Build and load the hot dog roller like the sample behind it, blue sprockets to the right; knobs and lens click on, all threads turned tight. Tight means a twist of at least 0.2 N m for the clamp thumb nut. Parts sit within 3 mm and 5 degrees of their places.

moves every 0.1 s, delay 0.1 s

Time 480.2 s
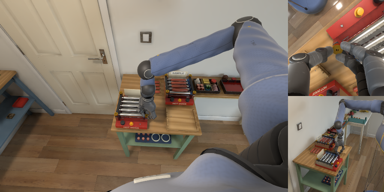C552 R505688359500600500429500571010t500482675i515519677m485510676e602564380 E481551

hold
R499498498m500492497
hold
R499499499500500500500
hold
hold
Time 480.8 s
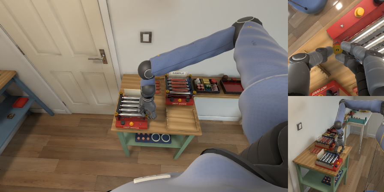C552 R505688359500600500429500570009t500483675i515519677m485509676e603564380 E481551

hold
Rt500522489i500477490m500494497
Rt500511496i500489496m500497499
Rt500499500i500500501m500501500
Rt500498500i500501500m500502500
Rt500497500i500503500m500503500
Rt500497499i500503499m500504500
Rt500491500i500509500m500516501
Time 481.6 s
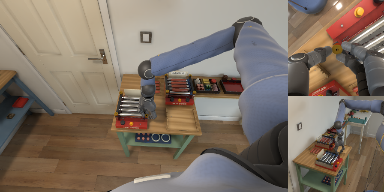C552 R505688359500600500429500571015t500479676i515522678m485511676e603564380 E481551

Rt500483500i500515500m500527501
Rt500487501i500511500m500522501
Rt500492501i500506500m500514501
Rm500507501
R500493500e501490500
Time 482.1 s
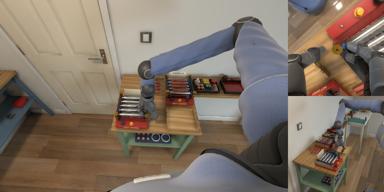C552 R505688359500600500429500571049t500464676i515535678m485535677e603564381 E481551

R500484501m500504501e500475502
R504478510501498500500m500500501e505471499
R512479522501496500500m500498500e520477493
R520481533501494500500m500497500
R525482539502493500500
